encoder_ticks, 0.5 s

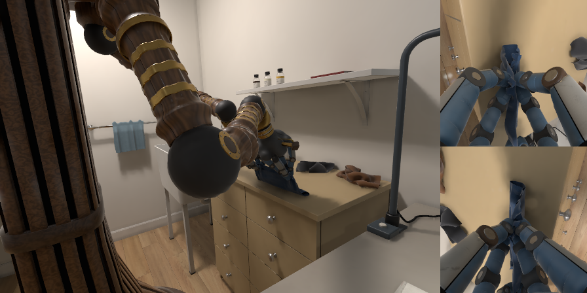R joints -94 -36 63 124 11 -82 -91, 589 -215 236, 51 0 -86, -60 71 -36, 0, tips 0 -10 183, 13 3 185, 0 9 183, -13 -2 184. L joints 22 63 -113 110 25 -85 -34, 589 -55 231, 52 0 -86, 61 70 37, 6, tips 0 13 177, 14 0 176, 1 -13 177, -13 0 177. Torso joints 464. Base. Camera 0 -781 494, 48 86 -18, 86 -50 -7
980,1642,2768,3464,2173,1119,1008,0,0,-10,183,13,3,185,0,9,183,-13,-2,184,2295,2763,757,3303,2331,1079,1663,6,0,13,177,14,0,176,1,-13,177,-13,0,177,464,0,0,2048

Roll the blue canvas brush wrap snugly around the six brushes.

933,1713,2881,3431,2212,1033,920,0,0,6,174,-12,-1,173,0,-12,173,10,0,172,2297,2775,798,3273,2425,1104,1608,4,0,12,177,12,0,176,0,-11,176,-12,0,176,463,0,0,2048
